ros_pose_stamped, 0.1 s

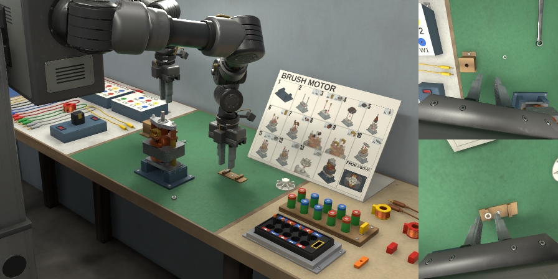R 535 -150 920, 0 0 -100, 15 -99 0, 28. L 540 180 1033, 0 1 -100, -7 -100 -1, 26. Base. Camera -483 -1360 1678, 57 72 -40, 79 -61 1
right_pose: {position: {x: 0.5354, y: -0.1501, z: 0.9199}, orientation: {x: 0.997, y: 0.073, z: -0.001, w: 0.000}}
right_gripper: {position: 0.0280}
left_pose: {position: {x: 0.5395, y: 0.1795, z: 1.0331}, orientation: {x: -0.999, y: 0.037, z: -0.001, w: 0.003}}
left_gripper: {position: 0.0263}
base: {forward: 0.0000, left: 0.0000, turn_left: 0.000}

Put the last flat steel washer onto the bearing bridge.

right_pose: {position: {x: 0.5355, y: -0.1501, z: 0.9047}, orientation: {x: 0.997, y: 0.073, z: 0.000, w: -0.001}}
left_pose: {position: {x: 0.5397, y: 0.1795, z: 1.0328}, orientation: {x: -0.999, y: 0.037, z: 0.000, w: 0.003}}
base: {forward: -0.0001, left: 0.0000, turn_left: 0.000}
